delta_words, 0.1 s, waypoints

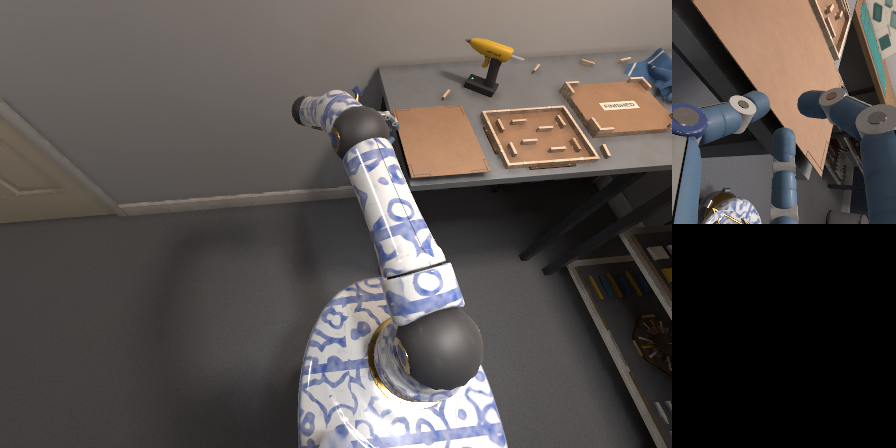R 155 638 665, 92 38 10, 28 -46 -84, 24, tips 0 -20 146, 17 10 147, -17 10 146. Base. Head -6 60. Camera 702, 0 87 50, 100 0 0

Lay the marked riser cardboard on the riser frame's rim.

R down 29 near 1 tipaway 0 close 1t500500500i500501500m500500500 B500500500 E498498
